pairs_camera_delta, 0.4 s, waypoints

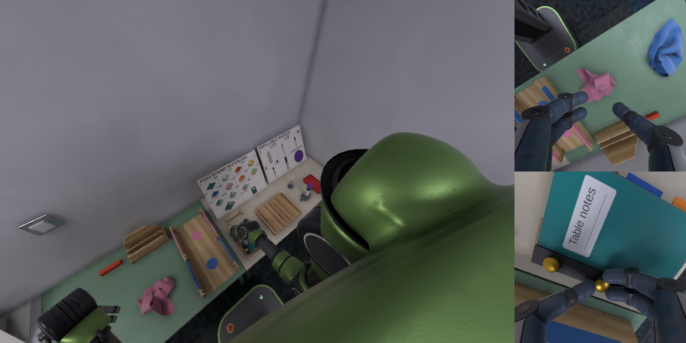R -98 396 985, 1 65 76, 93 28 -25, 9, tips 0 -14 129, 12 12 130, -12 13 131. L -498 469 558, 0 64 77, -100 5 -4, 32, tips 0 25 145, 12 -24 147, -12 -24 147. Base. Head -39 50. Camera 1814, 0 -64 -77

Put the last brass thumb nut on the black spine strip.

R: position x=-1 y=+0 z=+0 rotation rx=+0.5 ry=-20.1 rz=-22.9 grip=+8 thumb thumb_x=+0 thumb_y=-5 thumb_z=+1 index index_x=+0 index_y=+4 index_z=+0 middle middle_x=+0 middle_y=+4 middle_z=+0 | L: grip=+1 thumb thumb_x=+0 thumb_y=+0 thumb_z=+0 index index_x=+0 index_y=+0 index_z=+0 middle middle_x=+0 middle_y=+0 middle_z=+0 | base forward=+0 left=+0 turn_left=+0.0
